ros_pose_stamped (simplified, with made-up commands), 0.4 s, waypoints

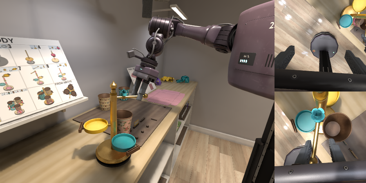R 488 -143 259, 33 14 -94, 38 -93 0, 37. L 499 117 521, 0 0 -100, 0 -100 0, 110. Base. Camera 557 398 443, -12 -95 -29, -99 12 4
right_pose: {position: {x: 0.4879, y: -0.1434, z: 0.2588}, orientation: {x: -0.965, y: -0.188, z: -0.176, w: 0.036}}
right_gripper: {position: 0.0371}
left_pose: {position: {x: 0.4987, y: 0.1175, z: 0.5207}, orientation: {x: -1.000, y: 0.000, z: 0.001, w: 0.000}}
left_gripper: {position: 0.1100}
base: {forward: 0.0000, left: 0.0000, turn_left: 0.000}

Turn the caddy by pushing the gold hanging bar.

right_pose: {position: {x: 0.5172, y: -0.1902, z: 0.2585}, orientation: {x: -0.965, y: -0.189, z: -0.176, w: 0.036}}
right_gripper: {position: 0.0367}
left_pose: {position: {x: 0.4987, y: 0.1166, z: 0.5207}, orientation: {x: -1.000, y: 0.000, z: 0.000, w: 0.000}}
base: {forward: 0.0000, left: 0.0002, turn_left: 0.000}
